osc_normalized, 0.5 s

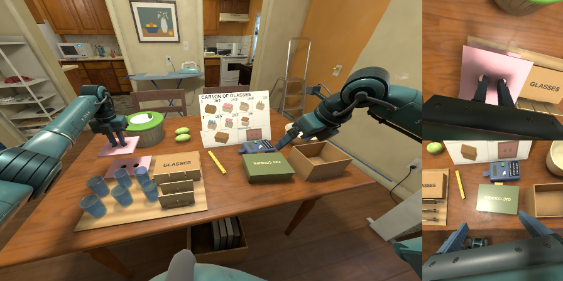R 431 -335 1009, 41 9 -91, 22 -97 1, 110. L 644 289 915, 0 0 -100, 0 -100 0, 21. Base. Head -9 36. Camera 116 -14 1274, 80 -13 -58, -16 -99 0

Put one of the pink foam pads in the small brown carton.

[0.000, 0.000, 0.000, 0.000, 0.000, 0.000, -1.00, -0.001, -0.001, 0.013, 0.000, 0.000, 0.000, 0.68, 0.000, -0.013, 0.000, 0.000, 0.000]
